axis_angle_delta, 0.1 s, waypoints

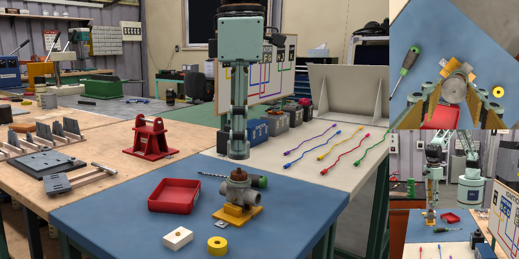R 822 -484 168, 1 0 -100, -84 -54 0, 47. Camera 272 -836 359, 73 63 -25, 65 -76 -1

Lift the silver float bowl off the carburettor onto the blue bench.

position: 2.8 2.4 -1.6; rotation: 0.01 0.01 -1.00 26.1; gripper: 4.3
